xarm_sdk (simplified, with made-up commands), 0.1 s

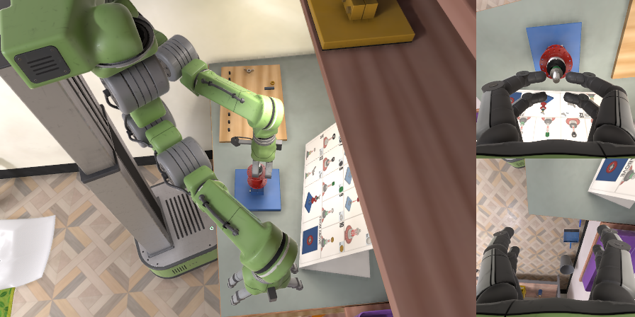R 192 -622 262, 0 0 -100, 98 -18 0, 126, tips 18 -74 147, 18 74 147, -18 74 147, -18 -74 147. L 340 -289 170, 0 0 -100, 50 87 0, 26, tips 18 21 130, 18 -21 131, -18 -21 131, -18 21 131. Base. Camera 110 -768 1062, 16 51 -85, 92 -38 -5
right.set_servo_cartesian([191.7, -622.5, 262.3, -179.8, -0.1, 79.4])
right.set_gripper_position(850)
right.move_thumb(18.4, -73.8, 146.7)
right.move_index(18.4, 73.7, 146.7)
right.move_middle(-18.4, 73.7, 146.7)
right.move_ring(-18.4, -73.7, 146.7)
left.set_servo_cartesian([340.4, -289.3, 169.9, 179.9, -0.1, 150.2])
left.set_gripper_position(177)
left.move_thumb(18.5, 21.2, 130.4)
left.move_index(18.4, -21.1, 130.5)
left.move_middle(-18.4, -21.0, 130.8)
left.move_ring(-18.4, 21.1, 130.6)
base.move(0.0, 0.0, 0.0)

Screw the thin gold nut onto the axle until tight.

right.set_servo_cartesian([191.8, -622.5, 262.3, -179.8, -0.1, 79.4])
left.set_servo_cartesian([342.3, -285.8, 194.8, 180.0, -0.1, 150.8])
left.set_gripper_position(135)
left.move_thumb(18.4, 18.2, 130.4)
left.move_index(18.4, -18.6, 130.0)
left.move_middle(-18.4, -18.5, 130.3)
left.move_ring(-18.4, 18.6, 130.1)
base.move(0.1, 0.0, 0.0)
